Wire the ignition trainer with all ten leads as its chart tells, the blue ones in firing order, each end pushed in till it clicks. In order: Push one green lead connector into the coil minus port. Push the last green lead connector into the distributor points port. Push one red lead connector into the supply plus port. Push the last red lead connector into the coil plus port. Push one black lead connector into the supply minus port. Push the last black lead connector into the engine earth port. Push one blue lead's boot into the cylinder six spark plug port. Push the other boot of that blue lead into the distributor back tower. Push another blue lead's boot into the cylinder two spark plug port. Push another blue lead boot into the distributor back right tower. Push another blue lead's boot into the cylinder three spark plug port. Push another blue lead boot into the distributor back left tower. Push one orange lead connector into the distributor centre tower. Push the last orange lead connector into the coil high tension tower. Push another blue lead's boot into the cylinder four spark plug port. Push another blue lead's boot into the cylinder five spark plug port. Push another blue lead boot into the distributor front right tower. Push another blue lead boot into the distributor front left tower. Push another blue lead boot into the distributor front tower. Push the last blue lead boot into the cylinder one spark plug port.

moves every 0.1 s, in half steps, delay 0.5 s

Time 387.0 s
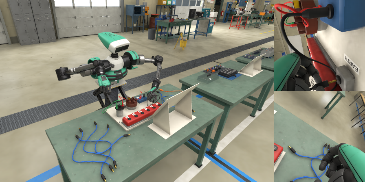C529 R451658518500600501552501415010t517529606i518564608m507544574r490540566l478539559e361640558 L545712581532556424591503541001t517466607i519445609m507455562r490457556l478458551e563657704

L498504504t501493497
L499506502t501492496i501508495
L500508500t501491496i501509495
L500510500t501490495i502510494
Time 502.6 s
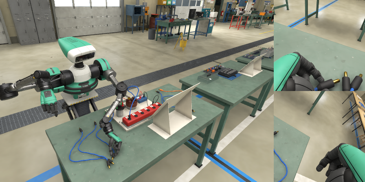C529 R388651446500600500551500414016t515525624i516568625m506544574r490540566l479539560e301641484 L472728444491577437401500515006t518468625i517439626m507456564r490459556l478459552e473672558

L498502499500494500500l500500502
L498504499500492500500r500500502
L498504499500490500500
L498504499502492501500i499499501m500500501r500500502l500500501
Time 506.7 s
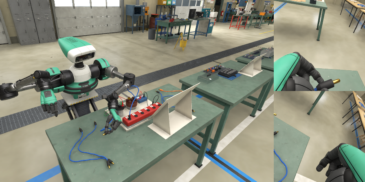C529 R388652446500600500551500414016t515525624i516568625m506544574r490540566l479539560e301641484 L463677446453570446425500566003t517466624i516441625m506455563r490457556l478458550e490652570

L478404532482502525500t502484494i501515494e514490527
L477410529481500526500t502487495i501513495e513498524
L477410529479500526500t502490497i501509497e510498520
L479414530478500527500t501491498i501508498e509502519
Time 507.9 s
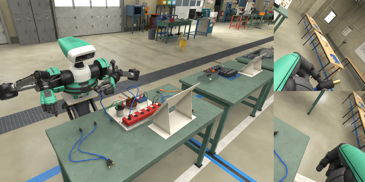C529 R388652446500600500551500414016t515525624i516568625m506544574r490540566l479539560e301641484 L448617464423510437437500578004t516467624i516441625m506455563r490457556l478458550e498649584

L486428516485500517500t502485495i502515495e486500473
L490442511491500509500t502483494i502517493e490488480
L496458505t502481493i503519492e494484489
L499474502499500502500t503480493i504520492e496486494
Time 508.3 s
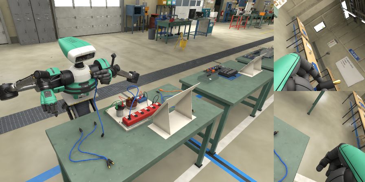C529 R388651446500600500551500414016t515525624i516568625m506544574r490540566l479539560e301641484 L443597469424482438437500578004t516467624i516441625m506455563r490457556l478458550e496655580

L499490502e499494497
Lt503481493i503519492
Lt503487496i500513495
Lt502492498i499508497
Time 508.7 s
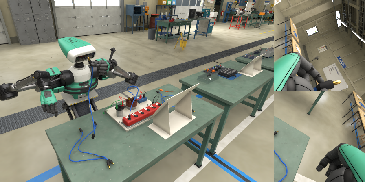C529 R388651446500600500551500414016t515525624i516568625m506544574r490540566l479539560e301641484 L441584471425471440437500578003t516466624i516441625m506455563r490457556l478458550e493653576

hold
hold
hold
hold
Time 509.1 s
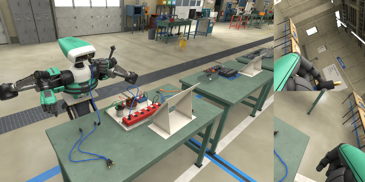C529 R388652446500600500551500414016t515525624i516568625m506544574r490540566l479539560e301641484 L441583471426471440437500578004t516466624i516441625m506455563r490457556l478458550e493652575

hold
L499500502
hold
hold
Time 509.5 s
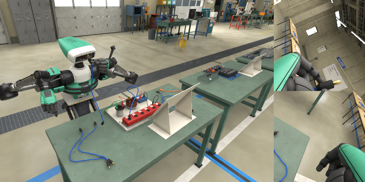C529 R388651446500600500551500414016t515525624i516568625m506544574r490540566l479539560e301641484 L441583471426471440437500578004t516467624i516441625m506455563r490457556l478458550e493652575

hold
hold
hold
hold
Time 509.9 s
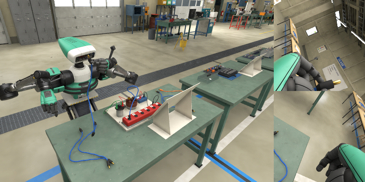C529 R388652446500600500551500414016t515525624i516568625m506544574r490540566l479539560e301641484 L441583471426471440437500578004t516467624i516441625m506455563r490457556l478458550e493652576

hold
hold
hold
hold
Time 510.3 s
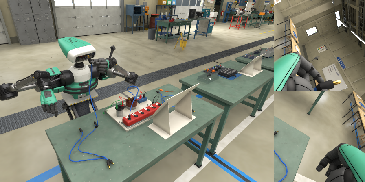C529 R388652446500600500551500414016t515525624i516568625m506544574r490540566l479539560e301641484 L441583471426471440437500578004t516467624i516441625m506455563r490457556l478458550e493652576

hold
hold
hold
hold
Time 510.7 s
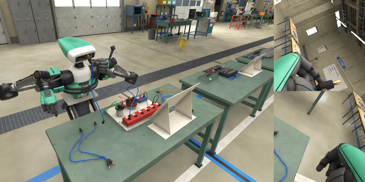C529 R388652446500600500551500414016t515525624i516568625m506544574r490540566l479539560e301641484 L441583471426471440437500578004t516467624i516441625m506455563r490457556l478458550e493652576

hold
hold
hold
hold
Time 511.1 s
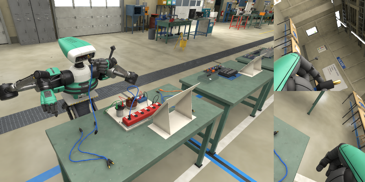C529 R388652446500600500551500414016t515525624i516568625m506544574r490540566l479539560e301641484 L441583471426471440437500578004t516467624i516441625m506455563r490457556l478458550e493652576

hold
hold
hold
hold
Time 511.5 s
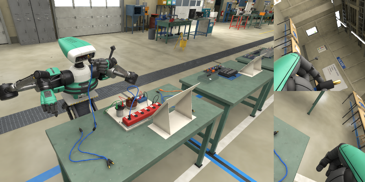C529 R388652446500600500551500414016t515525624i516568625m506544574r490540566l479539560e301641484 L441583471426471440437500578004t516467624i516441625m506455563r490457556l478458550e493652576

hold
hold
hold
hold
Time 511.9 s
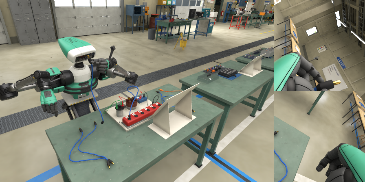C529 R388652446500600500551500414016t515525624i516568625m506544574r490540566l479539560e301641484 L441583471426471440437500578004t516467624i516441625m506455563r490457556l478458550e493652576

hold
hold
hold
hold
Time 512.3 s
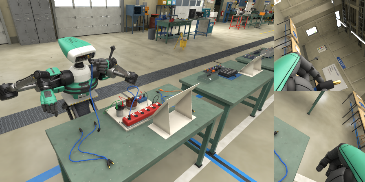C529 R388652446500600500551500414016t515525624i516568625m506544574r490540566l479539560e301641484 L441583471426471440437500578004t516467624i516441625m506455563r490457556l478458550e493652576

hold
hold
hold
hold
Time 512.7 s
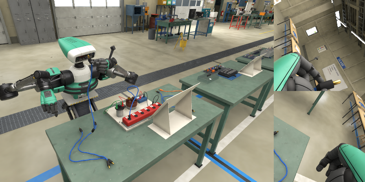C529 R388652446500600500551500414016t515525624i516568625m506544574r490540566l479539560e301641484 L441583471426471440437500578004t516467624i516441625m506455563r490457556l478458550e493652576

hold
hold
hold
hold
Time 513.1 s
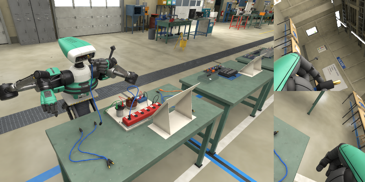C529 R388652446500600500551500414016t515525624i516568625m506544574r490540566l479539560e301641484 L441583471426471440437500578004t516467624i516441625m506455563r490457556l478458550e493652576

hold
hold
hold
hold
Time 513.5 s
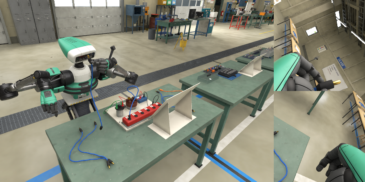C529 R388652446500600500551500414016t515525624i516568625m506544574r490540566l479539560e301641484 L441583471426471440437500578004t516467624i516441625m506455563r490457556l478458550e493652576

hold
hold
hold
Lt500491497
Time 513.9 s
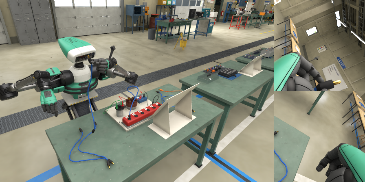C529 R388652446500600500551500414016t515525624i516568625m506544574r490540566l479539560e301641484 L441583471426471440437500578004t516467624i516441625m506455563r490457556l478458550e493652576

hold
hold
hold
hold
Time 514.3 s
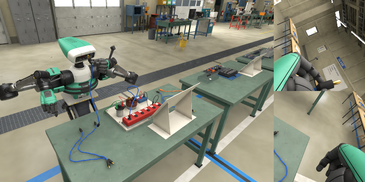C529 R388652446500600500551500414016t515525624i516568625m506544574r490540566l479539560e301641484 L441583471426471440437500578004t516467624i516441625m506455563r490457556l478458550e493652576

hold
Lt503491497
hold
hold
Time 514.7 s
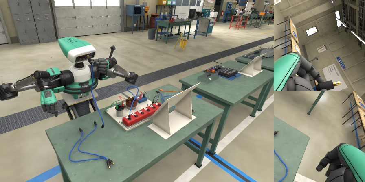C529 R388652446500600500551500414016t515525624i516568625m506544574r490540566l479539560e301641484 L441583471426471440437500578004t514467624i516441625m506455563r490457556l478458550e493652576

hold
hold
hold
hold
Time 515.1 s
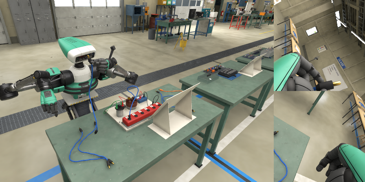C529 R388652446500600500551500414016t515525624i516568625m506544574r490540566l479539560e301641484 L441583471426471440437500578004t515467624i516441625m506455563r490457556l478458550e493652576

hold
hold
hold
hold
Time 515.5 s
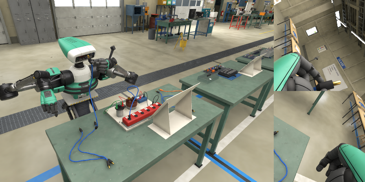C529 R388652446500600500551500414016t515525624i516568625m506544574r490540566l479539560e301641484 L441583471426471440437500578004t515467624i516441625m506455563r490457556l478458550e493652576

hold
hold
hold
hold
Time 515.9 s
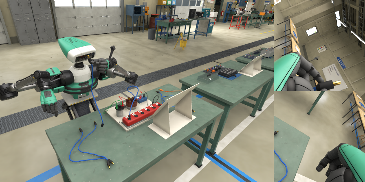C529 R388652446500600500551500414016t515525624i516568625m506544574r490540566l479539560e301641484 L441583471426471440437500578004t515467624i516441625m506455563r490457556l478458550e493652576

hold
hold
hold
hold
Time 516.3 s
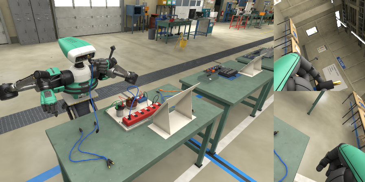C529 R388652446500600500551500414016t515525624i516568625m506544574r490540566l479539560e301641484 L441583471426471440437500578004t515467624i516441625m506455563r490457556l478458550e493652576

hold
hold
hold
hold
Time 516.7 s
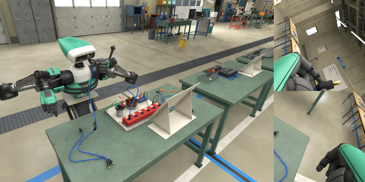C529 R388652446500600500551500414016t515525624i516568625m506544574r490540566l479539560e301641484 L441583471426471440437500578004t515467624i516441625m506455563r490457556l478458550e493652576

hold
hold
hold
hold
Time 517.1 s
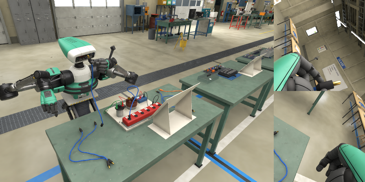C529 R388652446500600500551500414016t515525624i516568625m506544574r490540566l479539560e301641484 L441583471426471440437500578004t515467624i516441625m506455563r490457556l478458550e493652576

hold
hold
hold
hold
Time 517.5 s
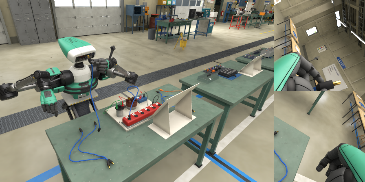C529 R388652446500600500551500414016t515525624i516568625m506544574r490540566l479539560e301641484 L441583471426471440437500578004t515467624i516441625m506455563r490457556l478458550e493652576

hold
hold
hold
hold
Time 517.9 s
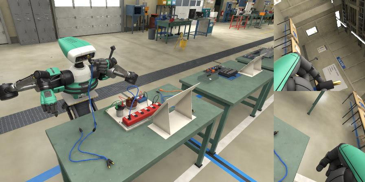C529 R388652446500600500551500414016t515525624i516568625m506544574r490540566l479539560e301641484 L441583471426471440437500578004t515467624i516441625m506455563r490457556l478458550e493652576

hold
hold
hold
hold
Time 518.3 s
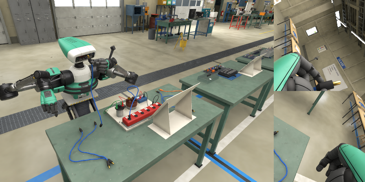C529 R388652446500600500551500414016t515525624i516568625m506544574r490540566l479539560e301641484 L441583471426471440437500578004t515467624i516441625m506455563r490457556l478458550e493652576

hold
Lt503492498
hold
hold
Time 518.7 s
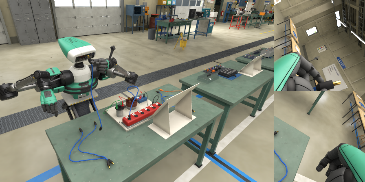C529 R388652446500600500551500414016t515525624i516568625m506544574r490540566l479539560e301641484 L441583471426471440437500578004t515467624i516441625m506455563r490457556l478458550e493652576

hold
hold
hold
hold
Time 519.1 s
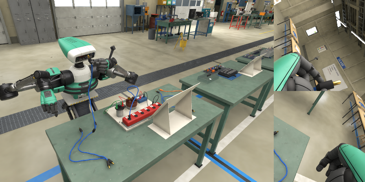C529 R388652446500600500551500414016t515525624i516568625m506544574r490540566l479539560e301641484 L441583471426471440437500578004t516467624i516441625m506455563r490457556l478458550e493652576

hold
hold
hold
hold
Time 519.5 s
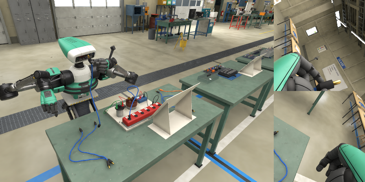C529 R388652446500600500551500414016t515525624i516568625m506544574r490540566l479539560e301641484 L441583471426471440437500578005t516467624i516441625m506455563r490457556l478458550e493652576

hold
hold
hold
Lt501491498
